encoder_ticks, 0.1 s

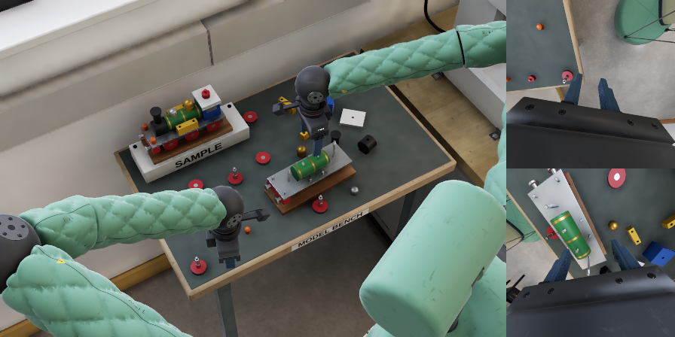R joints 95 65 -111 115 -95 74 -16, 677 -376 148, 0 1 -100, 92 -40 0, 74. L joints 115 22 -130 126 92 -53 151, 556 11 173, 1 0 -100, -82 58 0, 31. Torso joints 805. Base. Camera -73 438 1552, 45 -37 -81, -67 -74 -4
3126,2788,790,3353,964,2890,1864,74,3355,2293,569,3487,3092,1450,3765,31,805,0,0,2048

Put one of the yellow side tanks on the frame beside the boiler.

3123,2791,801,3316,977,2893,1936,74,3356,2293,569,3487,3092,1450,3766,31,804,0,0,2048
